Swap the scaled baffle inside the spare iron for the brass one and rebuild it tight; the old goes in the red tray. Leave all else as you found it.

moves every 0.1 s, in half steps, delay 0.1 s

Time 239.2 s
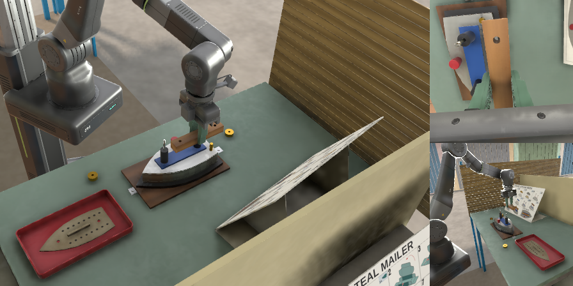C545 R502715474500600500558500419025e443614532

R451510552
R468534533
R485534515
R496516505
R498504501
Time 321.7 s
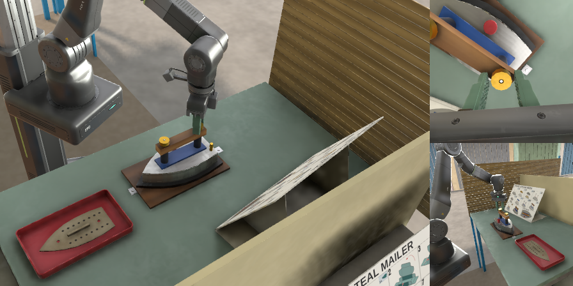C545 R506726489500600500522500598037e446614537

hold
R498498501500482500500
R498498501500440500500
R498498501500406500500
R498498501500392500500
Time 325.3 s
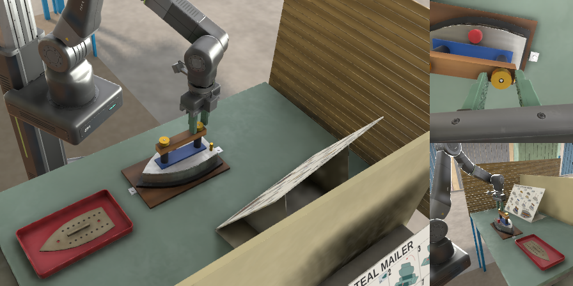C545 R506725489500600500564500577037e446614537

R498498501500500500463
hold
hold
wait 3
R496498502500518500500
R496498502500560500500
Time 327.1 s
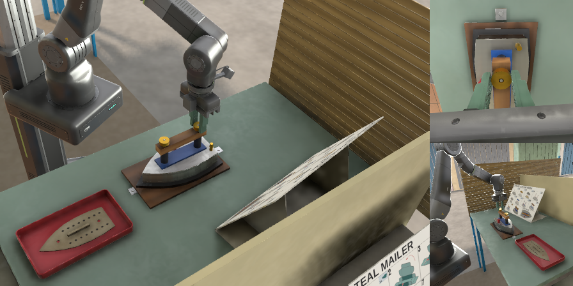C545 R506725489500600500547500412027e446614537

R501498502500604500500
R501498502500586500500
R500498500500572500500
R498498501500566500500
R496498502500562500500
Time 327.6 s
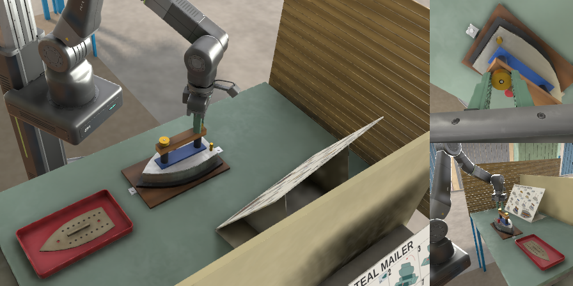C545 R506725489500600500467500406026e446614537

R496498502500562500500
R496498502500564500500
R496498502500566500500
R498498501500560500500
R499498503500544500500
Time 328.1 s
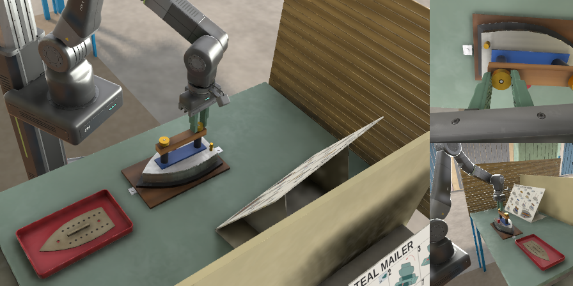C545 R506725489500600500421500439025e446614537

R498498501500498500500
hold
hold
hold
hold
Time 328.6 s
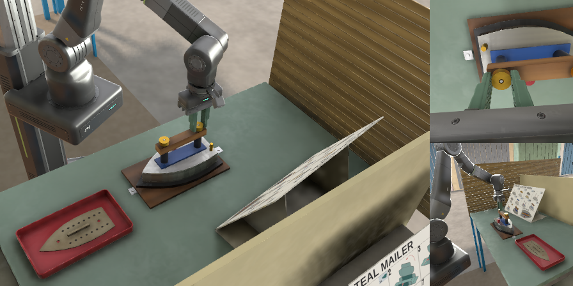C545 R506725489500600500418500443025e446614537

R498498501500498500535
hold
hold
hold
hold
R498484501
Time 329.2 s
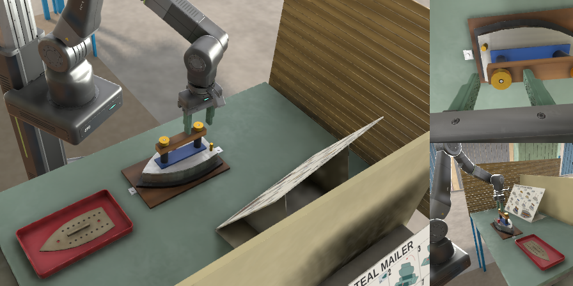C545 R506725489500600500419500442060e446614537

R498462501
R493436504
R485418510
R467420522
R446434536
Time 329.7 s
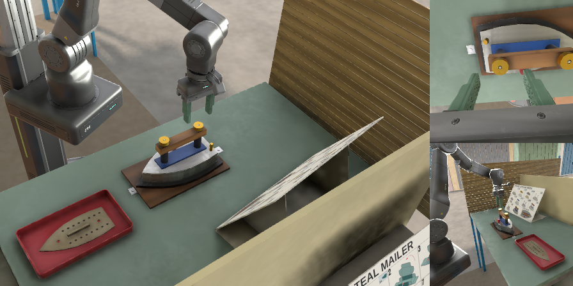C545 R504711491500600500419500442060e436610542

R432452546
R424466552
R422476553
R423478551
R437480543
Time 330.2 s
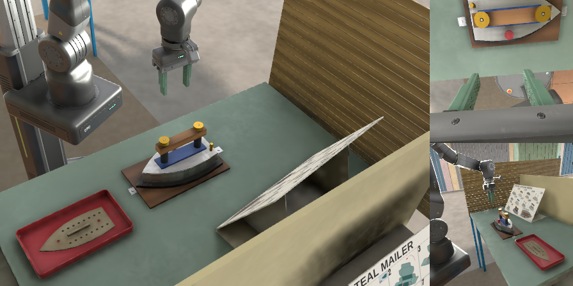C545 R485700503500600500419500442060e414604553

R455486531
R475492516
hold
hold
hold
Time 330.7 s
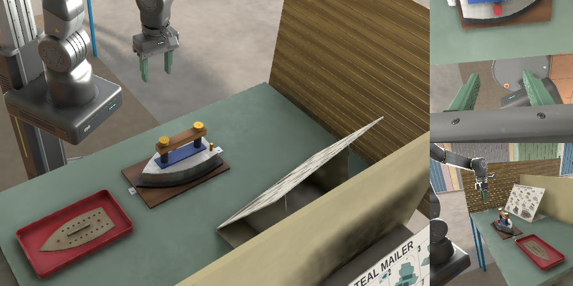C545 R476698509500600500419500442060e406603557

hold
hold
R502500499
hold
hold
hold
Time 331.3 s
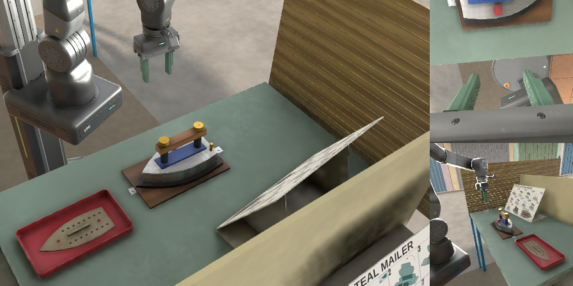C545 R477698508500600500419500442060e407603556

hold
hold
hold
hold
hold
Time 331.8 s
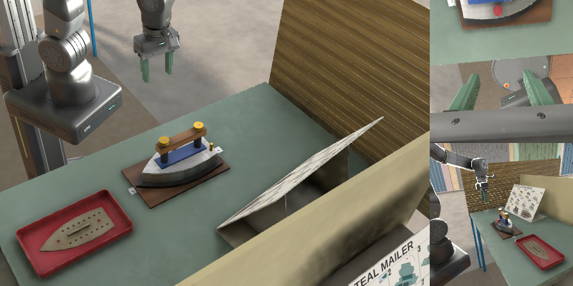C545 R477698508500600500419500442060e407603556

hold
hold
hold
hold
hold
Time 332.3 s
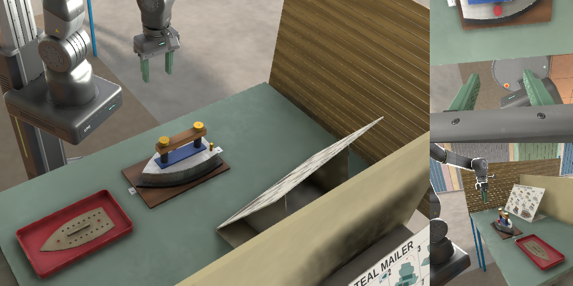C545 R477698508500600500419500442060e407603556

done
